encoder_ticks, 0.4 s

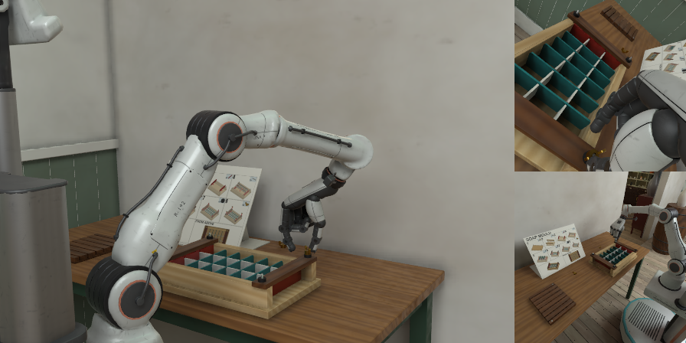R joints 20 32 74 0 108 -151, 630 -77 119, 2 1 -100, -3 100 1, 17, tips 14 40 176, 30 94 178, 2 62 105, -14 57 94, -30 55 84. Torso joints 400. Base. Camera -652 -774 558, 83 54 -16, 54 -84 -2
2272,2409,2885,2048,3282,325,17,14,40,176,30,94,178,2,62,105,-14,57,94,-30,55,84,400,0,0,2048

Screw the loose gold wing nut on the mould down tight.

2279,2451,2808,1989,3392,255,20,24,38,177,29,94,178,2,62,105,-14,57,94,-30,55,84,400,0,0,2048
